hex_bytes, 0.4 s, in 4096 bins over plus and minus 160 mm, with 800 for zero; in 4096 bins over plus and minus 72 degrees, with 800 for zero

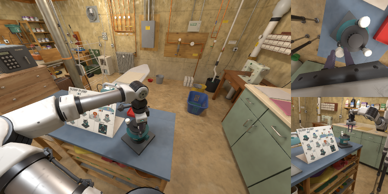R -28 426 336, 1 100 1, -25 -1 97, 26. Base. Camera 628, 0 57 82, 100 0 0

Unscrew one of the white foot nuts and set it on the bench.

6EA7407D48097FDBD3D96800800800
